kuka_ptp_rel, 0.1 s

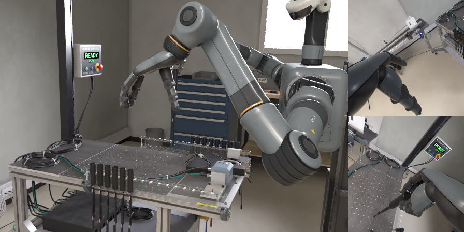R joints 47 90 -21 110 74 -86 52, 580 -399 424, 2 3 -100, 94 -34 1, 17, tips 17 29 123, 25 63 125, 6 62 124, -14 43 56. L joints 14 69 29 128 75 -105 30, 462 393 414, 0 0 -100, -100 0 0, 96, tips 17 13 122, 29 -106 123, 6 -107 125, -18 -107 121. Torso joints 712. Base. Camera 224 1211 570, 21 -95 -21, -97 -22 3

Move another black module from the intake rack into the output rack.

R: PTP_REL {A1 -2.24, A2 2.04, A3 0.96, A4 -1.72, A5 0.47, A6 1.09, A7 0.20}
R: GRIP(2.3)
